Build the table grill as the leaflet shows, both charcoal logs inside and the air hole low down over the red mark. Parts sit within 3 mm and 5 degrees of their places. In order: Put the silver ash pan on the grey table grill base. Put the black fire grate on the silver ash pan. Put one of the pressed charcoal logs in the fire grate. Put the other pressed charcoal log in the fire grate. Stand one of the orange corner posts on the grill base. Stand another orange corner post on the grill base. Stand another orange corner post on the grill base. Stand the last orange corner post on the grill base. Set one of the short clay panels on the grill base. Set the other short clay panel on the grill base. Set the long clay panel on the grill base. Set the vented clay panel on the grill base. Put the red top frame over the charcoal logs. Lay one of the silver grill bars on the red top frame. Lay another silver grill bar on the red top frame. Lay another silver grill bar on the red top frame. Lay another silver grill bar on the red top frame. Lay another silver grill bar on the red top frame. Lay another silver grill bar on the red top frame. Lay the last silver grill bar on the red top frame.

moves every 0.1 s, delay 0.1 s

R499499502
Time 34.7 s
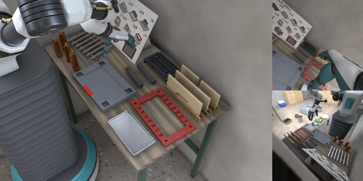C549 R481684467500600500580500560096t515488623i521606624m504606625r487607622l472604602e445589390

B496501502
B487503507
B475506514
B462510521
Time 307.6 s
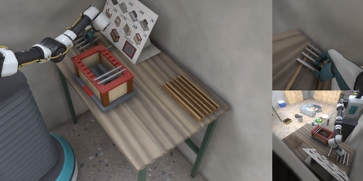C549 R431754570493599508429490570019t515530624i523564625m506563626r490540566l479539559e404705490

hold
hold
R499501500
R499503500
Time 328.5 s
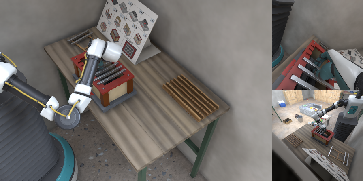C549 R456729487497599513439488578010t515535624i524560625m507561625r490542556l478542551e435709400

hold
R500488501t500495500i500502500m500502500
R503479505
R514479518499501500500t500496500i500502500m500502500r500499502l500499501
R524486532498502500500i500502500r500499504l501498505
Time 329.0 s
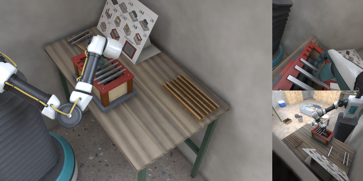C549 R457724489497599513439488578016t515531624i524562625m507562625r490542556l478542551e436708402

R529494543497503500500m500501500r500499507l500499504
R531500547496503499500l501498504
R530505547496503499500l500499504
R527508546497503498500r500500502l501499504
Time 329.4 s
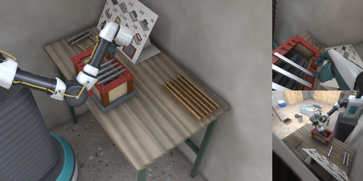C549 R470723506497600509442491581018t515530624i524563625m507563625r490540563l478539556e436715435

R523513544497503498500r500500502
R519518543496503498500r500500502
R511525537496503498500r500500502
R502533531497503498500
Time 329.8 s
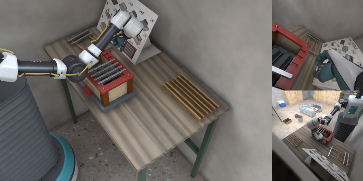C549 R480730525498600504446496584019t515530624i524564625m507563625r490540565l479539559e433705461

R496535519498502498500
R494532508498502498500
R496521501
R497508499
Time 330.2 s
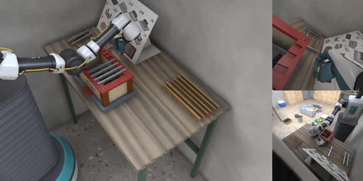C549 R479744531499600500448500585019t515530624i524564625m507564625r490540566l479539559e429703469

hold
R498499500
hold
hold
hold
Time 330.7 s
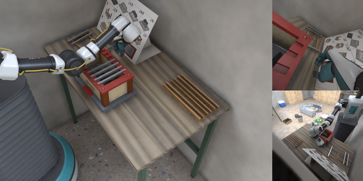C549 R479745531500600500448500586019t515530624i524564625m507564625r490540566l479539559e429704469

hold
hold
R498497499
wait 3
B499500503
B494498515
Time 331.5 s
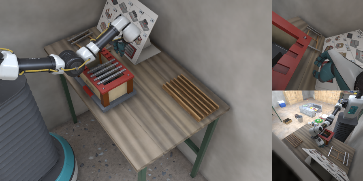C549 R478745532500600500448500585019t515530624i524564625m507563625r490540566l479539559e429704469

B487495533
B480493549
B477491557
B476491559
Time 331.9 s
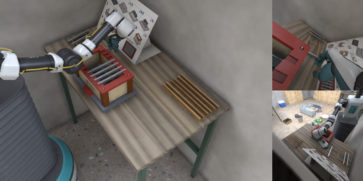C549 R467745541500600500439500579019t515530624i524564625m507563625r490540566l479539559e425705472

B479492552
R499500501 B484495539
B492497520
hold
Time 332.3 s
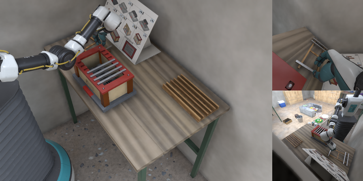C549 R450745550500600500429500570019t515530624i524564625m507564625r490540566l479539559e417704477

hold
hold
hold
hold
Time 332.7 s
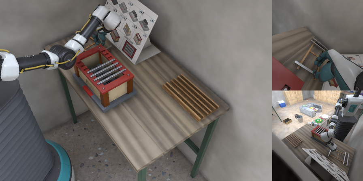C549 R450745551500600500429500570019t515530624i524564625m507564625r490540566l479539559e417704478

hold
hold
hold
hold
hold
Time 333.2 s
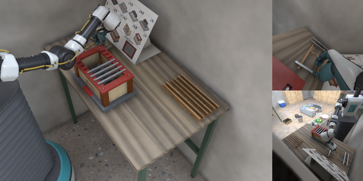C549 R450745551500600500429500570019t515530624i524564625m507564625r490540566l479539559e417705477

R499508499
R499517499
R499519500
R499513500
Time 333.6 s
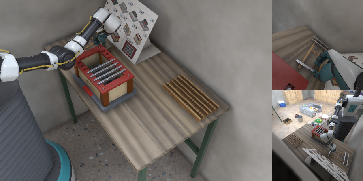C549 R450750551500600500429500570019t515530624i524564625m507564625r490540566l479539559e417705478

R499507499
R498503499
R498500499
R499499499
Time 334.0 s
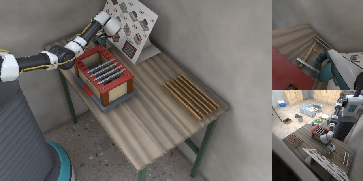C549 R450754551500600500429500570019t515530624i524564625m507564625r490540566l479539559e417705478

hold
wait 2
R498500499
R498502499
R498506499
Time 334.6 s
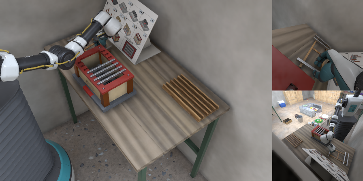C549 R451754551500600500429500570019t515530624i524564625m507564625r490540566l479539559e417705478

R499508499
R499508499
R498506499
R498504499
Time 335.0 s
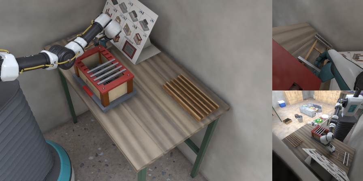C549 R451758551500600500429500570019t515530624i524564625m507564625r490540566l479539559e416704478

R498503499
hold
R498499499
hold
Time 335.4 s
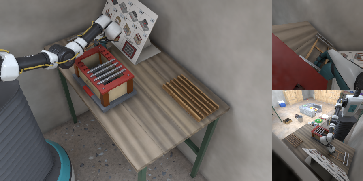C549 R450760551500600500429500570019t515530624i524564625m507564625r490540566l479539559e416704478

hold
R498499500t500503500i500497500m500495500
hold
R498498500i500497500m500495500
Rt500503500i500496500m500495500
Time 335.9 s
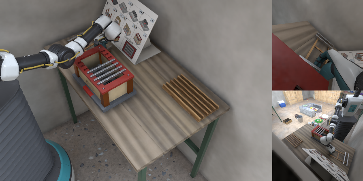C549 R450760551500600500429500570013t515532624i524561625m507559625r490540566l479539559e416704479

Rm500495500
R498498499t500503500i500496500m500497500
Rt500498501i500496501m500501500
Ri500496500
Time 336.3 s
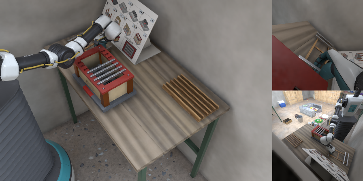C549 R450760551500600500429500570008t515534624i524557625m507556626r490540566l479539559e416704479

Rt500501500i500498500m500498499
R498497499t501509498i499497498m499494498r500500499
R498488499t502516495i498494497m499491496r500500497l500500498
R498477499500501500500t502521493i498491496m499490496l501500497
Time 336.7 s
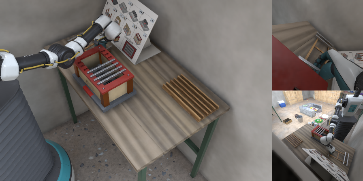C549 R450760551500600500429500570007t515534625i524555625m506555625r490540565l479539559e416704479

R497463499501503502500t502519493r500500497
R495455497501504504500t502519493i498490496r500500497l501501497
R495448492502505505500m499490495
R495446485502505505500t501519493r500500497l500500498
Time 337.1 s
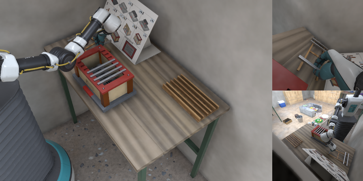C549 R449745551496600501432497573005t515535624i523555625m506555626r490540561l479539555e417706476

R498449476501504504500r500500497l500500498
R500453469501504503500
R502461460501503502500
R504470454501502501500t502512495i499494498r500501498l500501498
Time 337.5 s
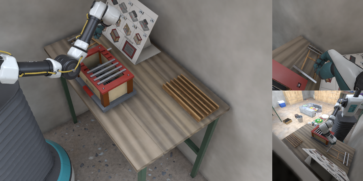C549 R449724540492600504437492577000t515543622i522551624m505549623r490540559l479540553e423710468

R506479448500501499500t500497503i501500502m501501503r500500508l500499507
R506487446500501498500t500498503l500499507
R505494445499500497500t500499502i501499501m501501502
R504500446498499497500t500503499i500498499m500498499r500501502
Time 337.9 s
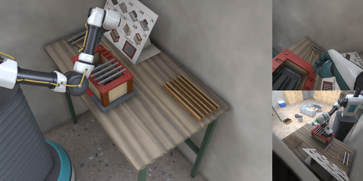C549 R452717516496600505438493578000t516541625i524552626m506550626r490540566l479539559e437711438

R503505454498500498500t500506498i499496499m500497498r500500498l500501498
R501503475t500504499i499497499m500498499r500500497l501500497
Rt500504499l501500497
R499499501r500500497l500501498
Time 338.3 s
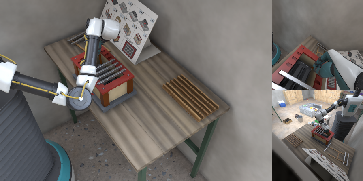C549 R453718503498600503438496578000t516541624i523551626m507550625r490540564l479539557e443706420

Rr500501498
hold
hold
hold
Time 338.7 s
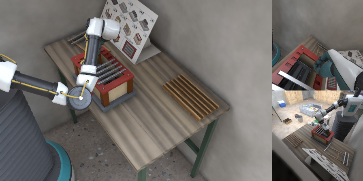C549 R454719504497600503438496578000t516542624i523551626m507550625r491541562l479540556e443705420

hold
R498498500
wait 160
R506500512499501500500t500503499
R513502526499501501500t500499500i500502500m500503500r499500501l500499501
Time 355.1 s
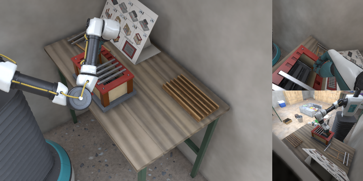C549 R454719504497600503438496579000t516542624i523551626m507550625r491541562l479540556e443705420

R517504539498502502500t499493500i500506500m500510500r500500502l500499503
R519506545497502502500t499489500i501512501m500512501r500499504l501499503
R517510548497502502500i501512501m500511500r500499503
R512513546497502502500i500507500r500500502l500500502
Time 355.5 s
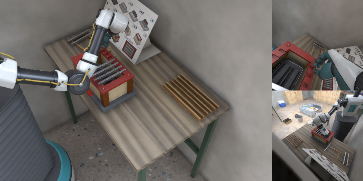C549 R462722521493600500441496580010t515534624i524559626m507560626r490540565l479539558e436710445

R504521541497503502500t500497500l500500501
R497530535496503501500
R490540522497503501500
R486544510497502501500
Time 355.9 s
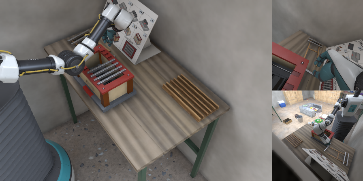C549 R462735538489599494444498583019t515530624i523563626m507564625r490540566l479539560e427703469

R488545501498502501500
R491539499499502501500
R495530498
R497521499
